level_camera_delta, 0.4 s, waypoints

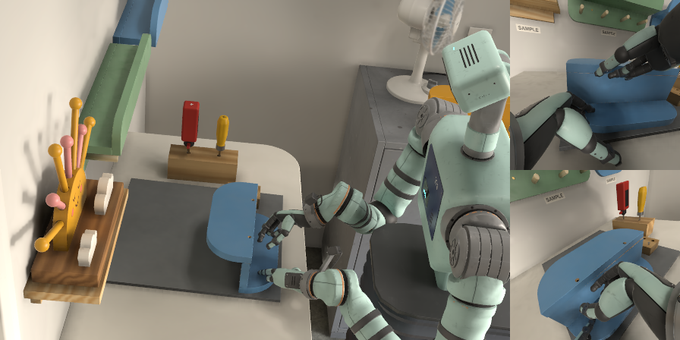R 140 1064 1240, -60 57 -55, -49 28 83, 14, tips 13 21 104, 13 58 105, 5 36 62. L 179 1141 1218, -10 64 77, 99 3 10, 52, tips 13 5 105, 13 -82 106, 5 -37 63. Base. Camera 1174, 6 57 82, 99 -11 0

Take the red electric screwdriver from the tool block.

R499497501500500500505t500494500i500506500m500500500 L500507500499500496498t500499500i493501497m500500500 B500500500
